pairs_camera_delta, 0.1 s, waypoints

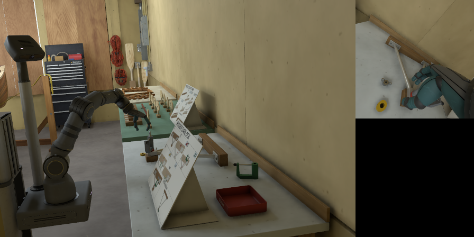R -185 53 1849, 14 95 27, 96 -6 -27, 44, tips 12 11 104, 18 68 105, 3 68 105. Base. Camera 587, -6 -98 -21

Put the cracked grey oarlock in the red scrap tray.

position x=+28 y=-30 z=-58 rotation rx=+2.7 ry=+6.2 rz=-1.0 grip=+1 thumb thumb_x=+0 thumb_y=+0 thumb_z=+0 index index_x=+0 index_y=+0 index_z=+0 middle middle_x=+0 middle_y=+0 middle_z=+0 | base forward=+0 left=+0 turn_left=+0.0
